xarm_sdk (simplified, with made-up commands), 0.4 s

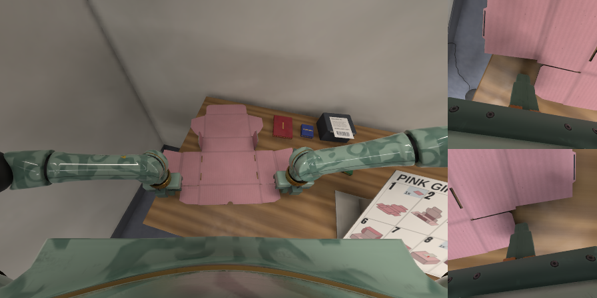R 323 -224 825, 0 0 -100, 1 -100 0, 0. L 314 193 825, 1 -1 -100, 3 -100 1, 0. Base. Head 0 57. Camera 111 0 1435, 54 0 -84, 0 -100 0
right.set_servo_cartesian([323.3, -224.0, 824.7, 179.9, -0.2, 0.9])
right.set_gripper_position(0)
left.set_servo_cartesian([314.4, 193.2, 824.5, 179.3, -0.4, 1.6])
left.set_gripper_position(0)
base.move(0.0, 0.0, 0.0)
head.move(0.1, 57.3)

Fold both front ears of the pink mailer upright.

right.set_servo_cartesian([324.7, -228.6, 809.9, 179.8, -0.2, 0.8])
left.set_servo_cartesian([313.8, 187.1, 809.7, 179.3, -0.4, 1.4])
left.set_gripper_position(1)
base.move(0.0, 0.1, 0.0)
head.move(0.2, 57.3)
